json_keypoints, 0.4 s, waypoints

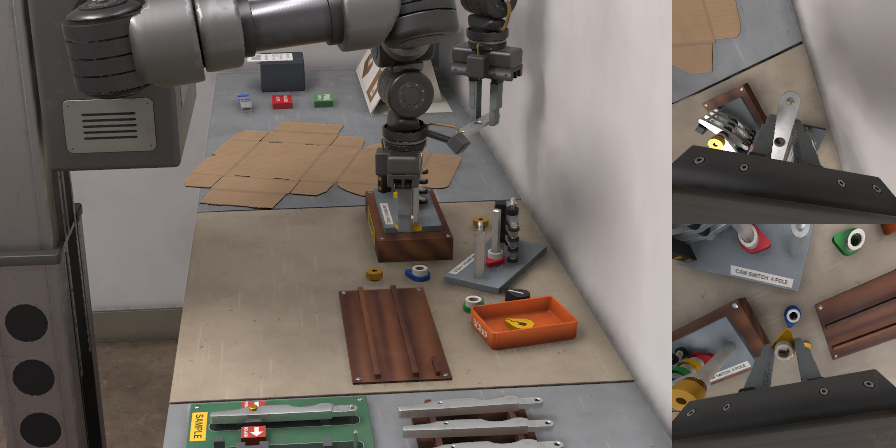R 453 20 89, 1 0 -100, -18 -98 0, 30. L 612 232 189, 0 0 -100, 81 -58 0, 23. Base. Camera 269 -1597 730, 4 93 -37, 100 -5 -2
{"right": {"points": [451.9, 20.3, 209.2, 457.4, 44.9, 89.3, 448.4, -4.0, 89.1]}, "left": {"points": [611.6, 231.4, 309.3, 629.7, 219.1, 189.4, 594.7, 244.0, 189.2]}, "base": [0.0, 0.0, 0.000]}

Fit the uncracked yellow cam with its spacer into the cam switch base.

{"right": {"points": [472.6, 18.4, 220.5, 484.9, 36.5, 100.6, 461.5, 0.4, 100.4]}, "left": {"points": [615.2, 230.9, 307.4, 628.7, 221.3, 187.4, 601.8, 240.5, 187.4]}}
